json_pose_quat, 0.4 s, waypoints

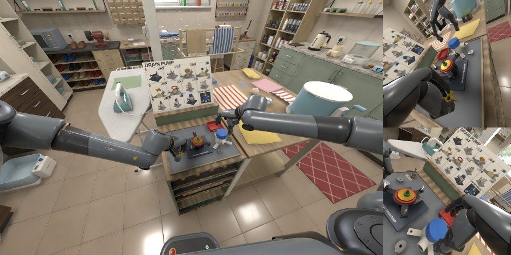R 587 -234 133, 0 1 -100, 90 44 0, 72, tips 17 3 124, 28 91 125, 6 91 125, -13 40 67. L 491 6 76, 1 0 -100, -79 61 0, 18, tips 17 -28 123, 25 -61 125, 6 -63 125, -13 -42 56. Base. Head -6 46. Camera 131 -10 618, 70 -8 -71, -11 -99 0
{"right": {"position": [0.587, -0.234, 0.133], "rotation": [0.001, -0.530, -0.848, -0.003], "gripper": 0.072, "thumb": [0.017, 0.003, 0.124], "index": [0.028, 0.091, 0.125], "middle": [0.006, 0.091, 0.125], "ring": [-0.013, 0.040, 0.067]}, "left": {"position": [0.491, 0.006, 0.076], "rotation": [0.002, -0.440, 0.898, -0.001], "gripper": 0.018, "thumb": [0.017, -0.028, 0.123], "index": [0.025, -0.061, 0.125], "middle": [0.006, -0.063, 0.125], "ring": [-0.013, -0.042, 0.056]}, "base": [0.000, 0.000, 0.000], "head": [-0.111, 0.794]}

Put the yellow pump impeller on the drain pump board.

{"right": {"position": [0.587, -0.233, 0.133], "index": [0.028, 0.092, 0.125]}, "left": {"position": [0.468, 0.021, 0.034], "rotation": [0.001, -0.431, 0.902, 0.000], "gripper": 0.003, "thumb": [0.018, -0.039, 0.120], "index": [0.024, -0.055, 0.123], "middle": [0.006, -0.057, 0.122]}, "head": [-0.113, 0.794]}
